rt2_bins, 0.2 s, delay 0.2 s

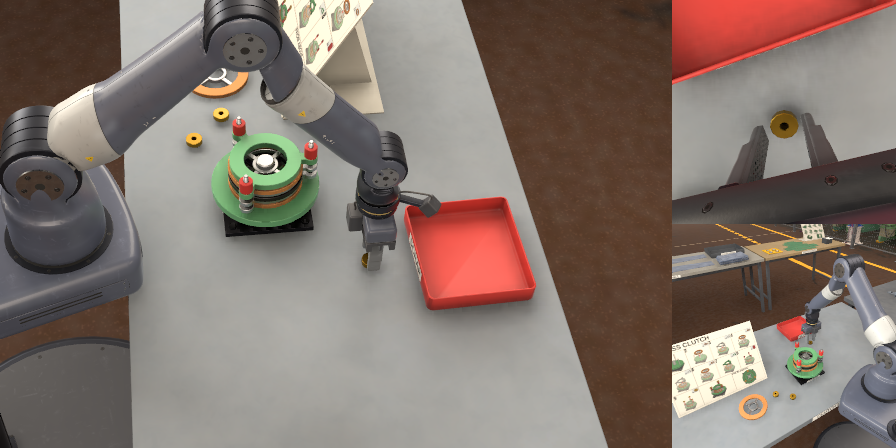R 524 -167 830, 0 -1 -100, -31 -95 1, 37. Base. Camera -95 -1137 2277, 31 56 -77, 90 -44 5

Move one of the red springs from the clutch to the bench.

0 119 136 164 128 128 128 174 128 128 128
